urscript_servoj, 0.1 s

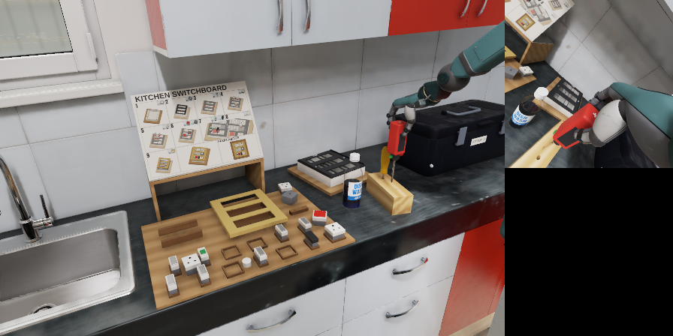R joints 92 3 128 1 -2, 52 -497 291, -3 -19 -98, -1 -98 19, 37, tips 15 21 125, 21 72 125, 4 72 125. Torso joints 698. Base. Camera 871 258 652, -34 -84 -42, -92 40 -6
servoj([1.6137, 0.0516, 2.2322, 0.0236, -0.0342])
rq_move(157)
set_thumb([0.015, 0.021, 0.125])
set_index([0.021, 0.072, 0.125])
set_middle([0.004, 0.072, 0.125])
set_torso([0.698])
set_base([0.000, 0.000, 0.0000])

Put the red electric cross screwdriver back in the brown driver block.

servoj([1.6390, 0.0254, 2.2558, 0.0348, -0.0350])
rq_move(198)
set_thumb([0.018, 0.049, 0.116])
set_index([0.021, 0.055, 0.120])
set_middle([0.004, 0.062, 0.122])
set_base([0.000, 0.000, 0.0004])
